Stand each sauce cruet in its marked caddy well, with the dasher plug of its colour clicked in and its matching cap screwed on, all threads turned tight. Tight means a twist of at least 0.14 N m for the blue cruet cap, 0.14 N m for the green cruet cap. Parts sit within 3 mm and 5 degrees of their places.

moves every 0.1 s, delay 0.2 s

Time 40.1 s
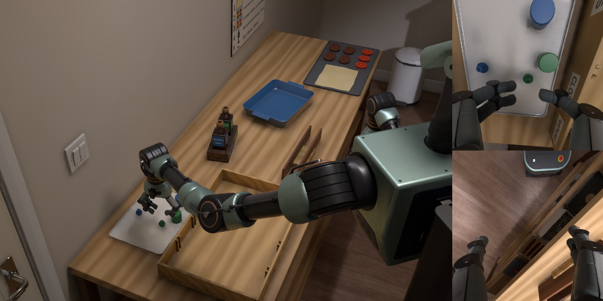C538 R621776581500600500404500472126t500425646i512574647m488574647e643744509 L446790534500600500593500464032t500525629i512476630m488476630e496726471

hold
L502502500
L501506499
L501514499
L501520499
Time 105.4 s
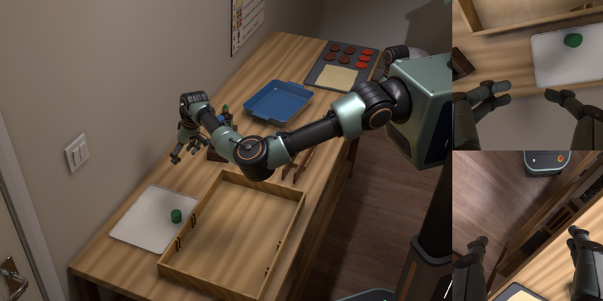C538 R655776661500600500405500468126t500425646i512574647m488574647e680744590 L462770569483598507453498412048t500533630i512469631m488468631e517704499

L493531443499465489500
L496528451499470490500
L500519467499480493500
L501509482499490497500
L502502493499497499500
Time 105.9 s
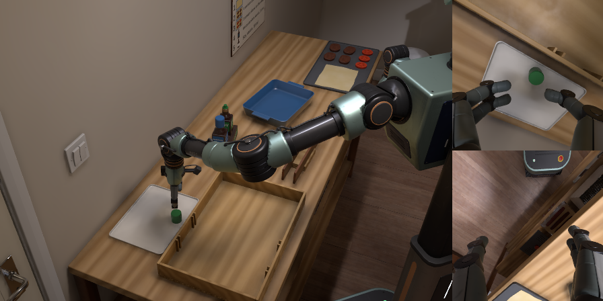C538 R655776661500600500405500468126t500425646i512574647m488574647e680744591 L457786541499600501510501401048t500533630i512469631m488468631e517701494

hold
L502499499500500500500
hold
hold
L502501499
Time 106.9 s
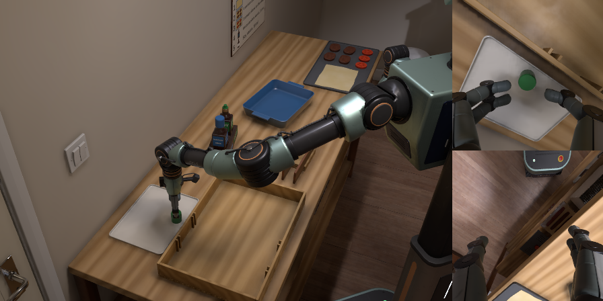C538 R655776661500600500405500468126t500425646i512574647m488574647e680744590 L457794540500600501512501401048t500533630i512469631m488468631e519708496

L502515499
L502507500
hold
hold
hold
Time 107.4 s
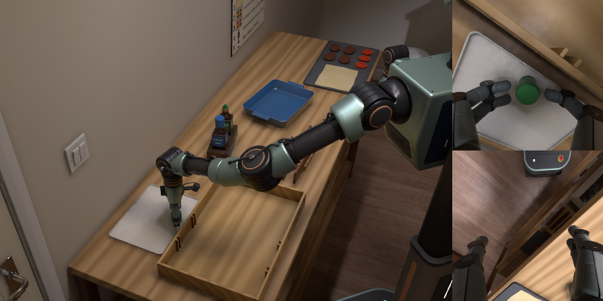C538 R655776661500600500405500468126t500425646i512574647m488574647e680744590 L457800541500600500512500401048t500533630i512469631m488468631e521715500

hold
hold
L501498499
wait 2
Lt500496500i500504500m500504500
Li500505500m500505500
Lt500496499i500505500m500505500
Lt500494499i500505500m500505500
Li500505500m500505500
Lt500496500i500505500m500505500
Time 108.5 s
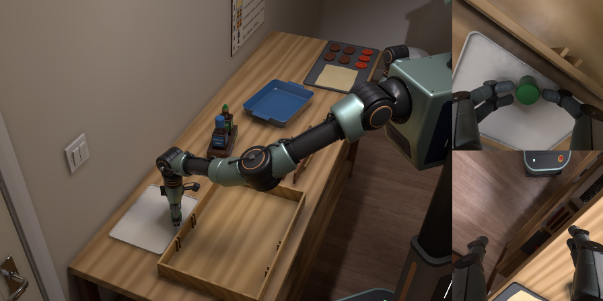C538 R655776661500600500405500468126t500425646i512574647m488574647e680744590 L457800540500600500512500401038t500528630i512474631m488473631e521715500

Li500505500m500505500
Lt500498500i500505500m500505500
Lt500502500i500500499m500502500
Lt500496498i500504498m500504498
Lt500489495i500509496m500508496
Lt500485492i500512494m500511494
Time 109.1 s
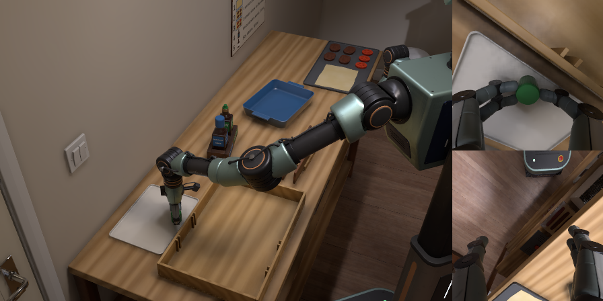C538 R655776661500600500405500468126t500425646i512574647m488574647e680744590 L457800540500600500512500401030t500526630i512479631m488479631e521715500

Lt500486493
Lt500485493i500514494m500513494
hold
hold
L501493499
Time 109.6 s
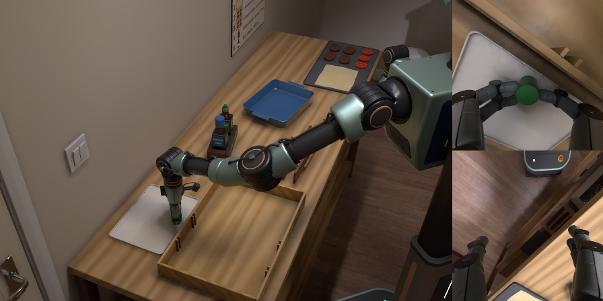C538 R655776661500600500405500468126t500425646i512574647m488574647e680744590 L457800540500600500512500401027t500524629i512479630m488480630e521715500

L501485500500498500500
L500468503500494499500
L499452507499487497500
L497441515499474495500
L495439523500463493500
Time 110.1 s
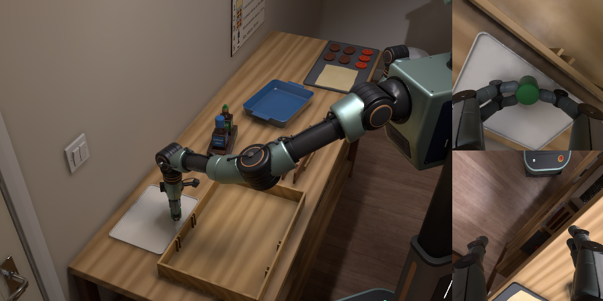C538 R655776661500600500405500468126t500425646i512574647m488574647e680744590 L456791542501600500518500402027t500524629i512480631m488480630e518707498

L493438528501456492500
L494440529503453491500
L496447529504452491500
L497455529505451492500
L498472530507451493500
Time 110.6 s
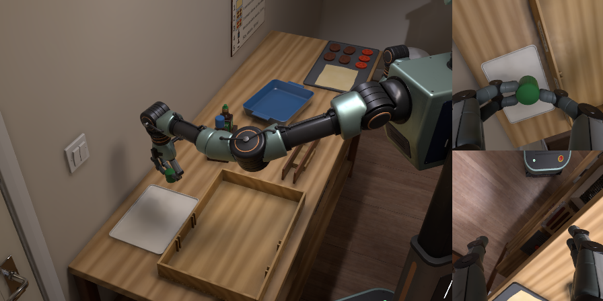C538 R655776661500600500405500468126t500425646i512574647m488574647e680744590 L453759555513599508579494439027t500524629i512480631m488480630e514701511

L499488530508452495500
L500496531509453497500
L501498530509453498500
L502499528509457499500
L503499529509458500500
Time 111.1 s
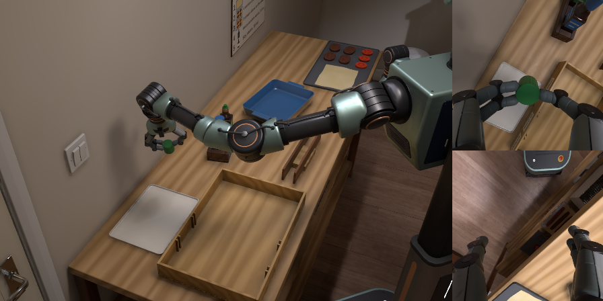C538 R655776661500600500405500468126t500425646i512574647m488574647e680744590 L451749573506595531597487521027t500524629i512480631m488480630e514700508

L504499528509460502500
L504498527508461503500
L505499527507462503500
L505499528507462504500
L505499527506463505500
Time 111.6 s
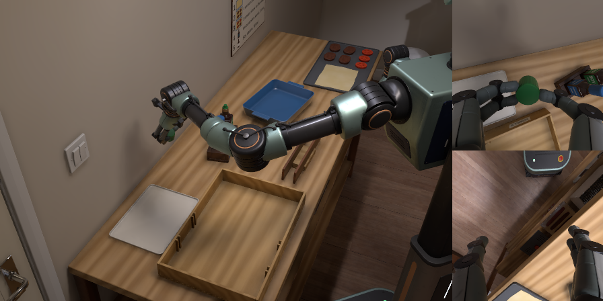C538 R655776661500600500405500468126t500425646i512574647m488574647e680744590 L452749588477590538558481580027t500524629i512480631m488480630e515702504

L505498520504472505500
L504498512502484503500
L502498503501493502500
hold
hold
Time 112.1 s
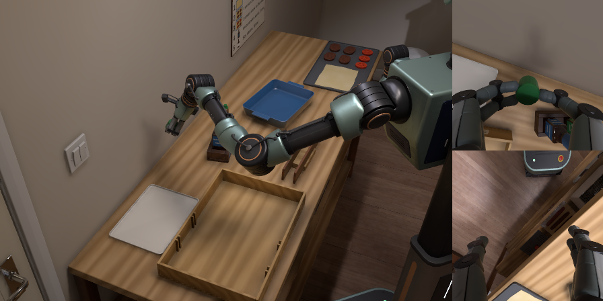C538 R655776661500600500405500468126t500425646i512574647m488574647e680744590 L453749599455585528516476596027t500524629i512480631m488480630e520715515

hold
B500500499
B506494491
B517484475
B527472458
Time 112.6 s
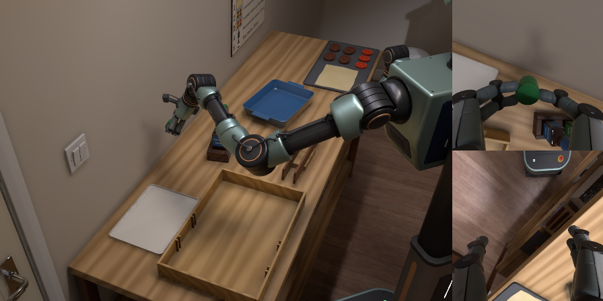C538 R656776661500600500405500469126t500425646i512574647m488574647e681744591 L454750601455584529516476596027t500524629i512480631m488480630e520715517

B533466449
B533465449
B529470456
B517482472
hold
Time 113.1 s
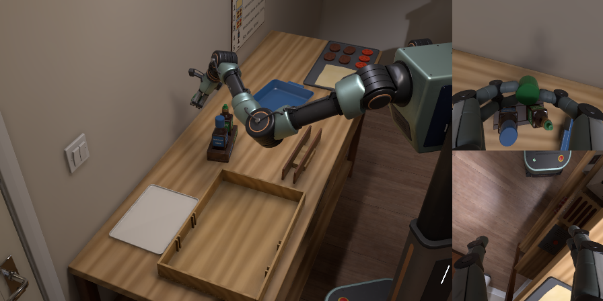C538 R690777679500600499401500484126t500425646i512574647m488574647e705744605 L480750651459585534530477592027t500524629i512480631m488480630e533715559

hold
hold
hold
hold
hold
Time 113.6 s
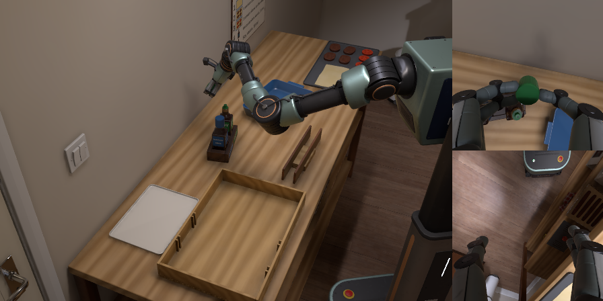C538 R694775678500600501401500487126t500425646i512574647m488574647e706744605 L484749656461584537533476591027t500524629i512480631m488480630e534715562

hold
L500498496500500500500
hold
hold
L504499499499498499500
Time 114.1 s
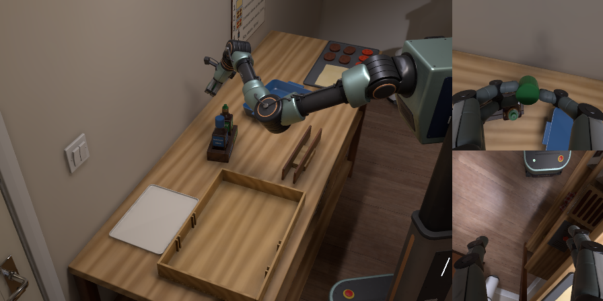C538 R696776680500600500401500487126t500425646i512574647m488574647e707744605 L486749658461585536533477591027t500524629i512480631m488480630e535715563

L508498499498496497500
L514497497497491493500
L520498494495485488500
L525498491494480484500
L528499490494478481500
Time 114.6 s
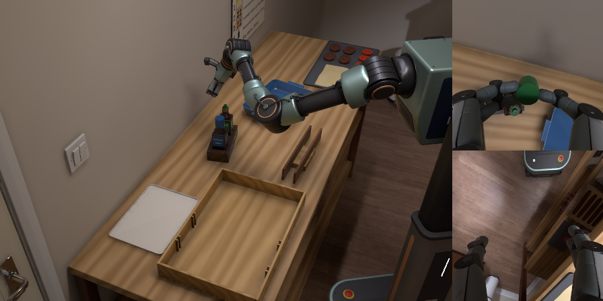C538 R696776680500600500401500487126t500425646i512574647m488574647e707744606 L489749657464589529523478595027t500524629i512480631m488480630e536717568

L525499491491479479500
L522498492489481477500t500486494i500514493
L516498496490487482500
L509499497492494488500
L504499498496498494500
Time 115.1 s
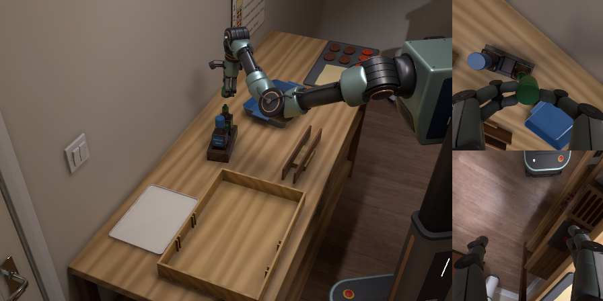C538 R696776680500600500401500487126t500425646i512574647m488574647e707744605 L502750652493600505481493598027t500524629i512480631m488480630e541715582

L502498498
hold
hold
hold
hold
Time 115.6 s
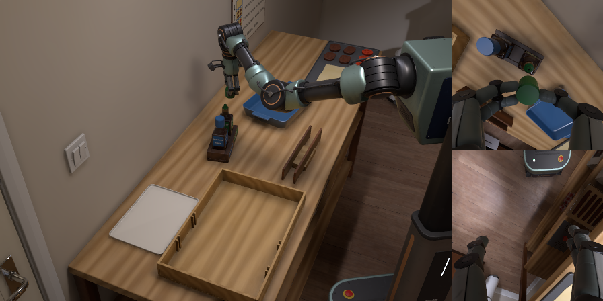C538 R696776680500600500401500487126t500425646i512574647m488574647e707744605 L503750652500600500477500597027t500524629i512480631m488480630e542713586

hold
L502499499
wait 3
L500500499
L498502498
L494506497499500501500
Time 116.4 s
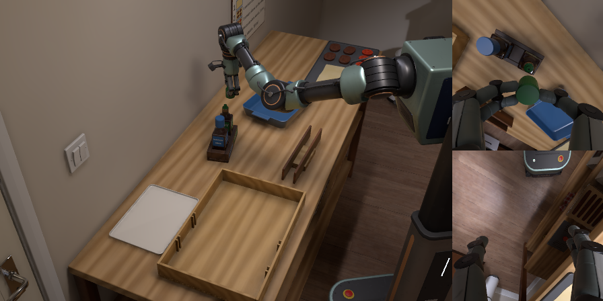C538 R696776680500600500401500487126t500425646i512574647m488574647e707744605 L503750652500600500477500597027t500524629i512480631m488480630e542713586

L491511496
L492516497499500501500
L495519497
L499519498
L500518498
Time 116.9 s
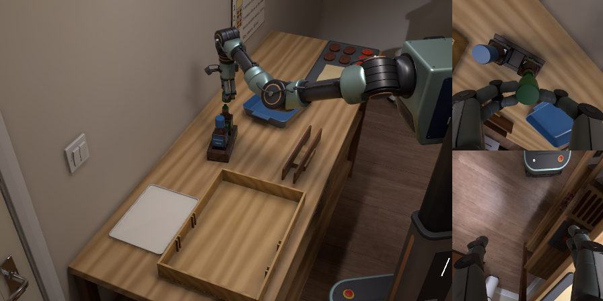C538 R696776680500600500401500487126t500425646i512574647m488574647e707744605 L499757651499600498477502597027t500524629i512480631m488480630e543714586

L501514499
L502510499
L502506499
L502503499
hold
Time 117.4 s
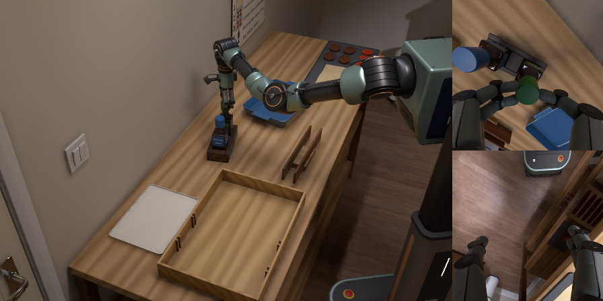C538 R696776680500600500401500487126t500425646i512574647m488574647e707744605 L499765651499600498477501597027t500524629i512480631m488480630e544716586

hold
hold
L501501499500514500500
L501501498500530500500
L502501498500545500500
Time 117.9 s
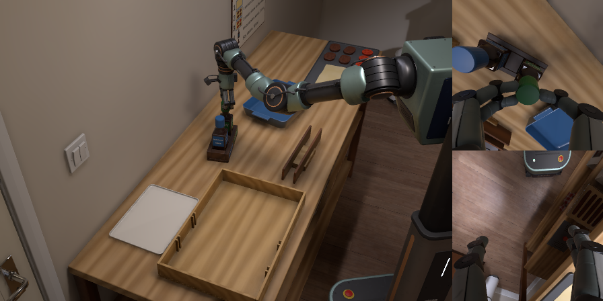C538 R696776680500600500401500487126t500425646i512574647m488574647e707744605 L499765651499600498479501598027t500524629i512480631m488480630e544716586

L502501498499554500500
L501501498499558500500
L501501498499559499500
L502501498500559499500
L502501499500559500500
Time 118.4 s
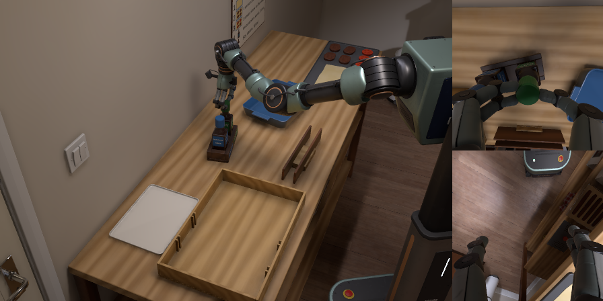C538 R696776680500600500401500487126t500425646i512574647m488574647e707744605 L499765651498600499572502569027t500524629i512480631m488480630e544716585

L501501499500559500500
L502501499499560500500
L502501499499559500500
L502501499499557499500
L501501499500556499500
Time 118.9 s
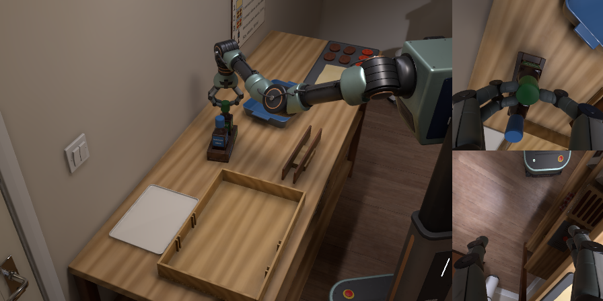C538 R696776680500600500401500487126t500425646i512574647m488574647e707744605 L499765651498600501598502479027t500524629i512480631m488480630e543717584

L502501499500557499500
L502501498500557500500
L502501499499558500500
L502501499499556500500
L502501499499556500500
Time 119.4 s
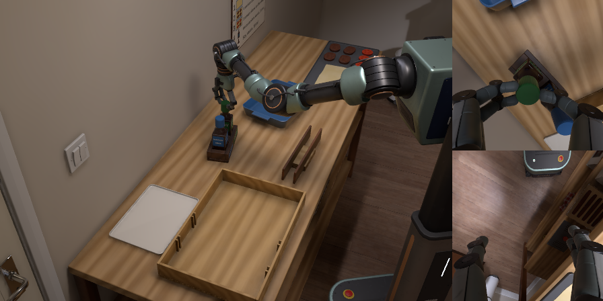C538 R696776680500600500401500487126t500425646i512574647m488574647e707744605 L499765651500600502531502405027t500524629i512480631m488480630e543716585

L502501498499557500500
L502501498499557499500
L502501498499557499500
L502501498499556500500
L502501498500558500500
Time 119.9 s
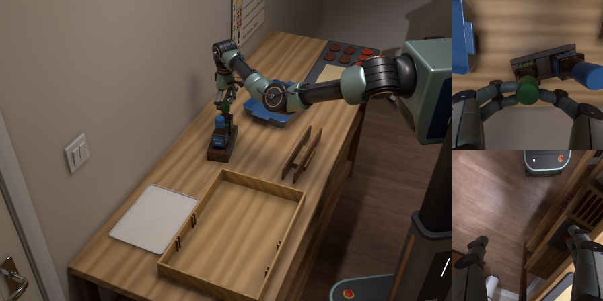C538 R696776680500600500401500487126t500425646i512574647m488574647e707744605 L499765651501600500435501424027t500524629i512480630m488480630e543715586

L502501498500559500500
L502501498499559500500
L502501498499560500500
L502501498499555500500
L502501498500547500500
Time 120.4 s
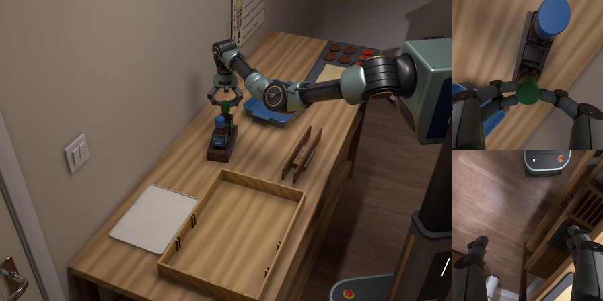C538 R696776680500600500401500487126t500425646i512574647m488574647e707744605 L499765651501600499402501520027t500524629i512480630m488480630e544715587

L502501498500533500500
L501501498500516500500
L502501498500505500500
hold
hold
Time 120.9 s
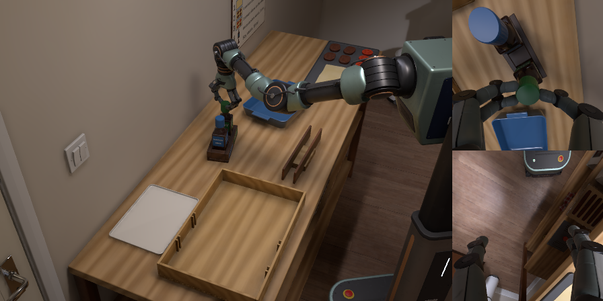C538 R696776680500600500401500487126t500425646i512574647m488574647e707744605 L499765651500600498431501572027t500524629i512480630m488480630e544716587

Lt500486494
L501501498499501500500t500493497i500507497m500506497
L501501499499502500500t500501500i500500501m500500501
L502501499500501500500t500502500i500498500m500498500
L502500498500496500500t500503500i500497500m500497500
L501500498500484500500t500504500i500496500m500496500
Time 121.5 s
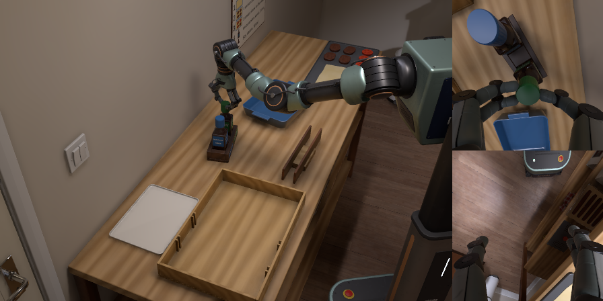C538 R696776680500600500401500487126t500425646i512574647m488574647e707744605 L499766651500600498432502573028t500525629i512479631m488480630e544716587

L501499499501470500500t500504501i500495500m500495500
L501497499501457501500t500502500
L501497498500449501500t500499500m500497500
L502498498500445500500
L501498499501442500500
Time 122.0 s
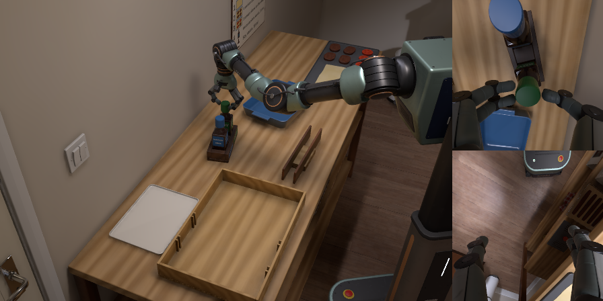C538 R696776680500600500401500487126t500425646i512574647m488574647e707744605 L499766651500600499405501532039t500529629i512474631m488474630e544716587

L501498499501443501500
L501498499500444501500
L502499498500443500500
L502498499500443500500
L502498498500443501500
